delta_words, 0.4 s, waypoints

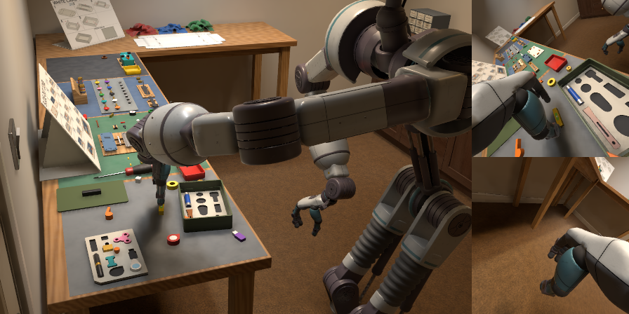R 305 1161 1683, 0 100 1, -71 -1 70, 60, tips 21 18 153, 30 98 155, 6 98 154. L -198 766 1274, -1 100 -6, 8 -6 -99, 38, tips 21 -18 153, 22 -98 155, 9 -54 93. Base. Camera 1676, 1 45 89, 100 -2 0

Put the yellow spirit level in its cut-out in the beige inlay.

R right 0 open 1t501500500i500500500m500500500 L down 41 near 1 tipaway 0t500499500i500500500m499500500 B500500500
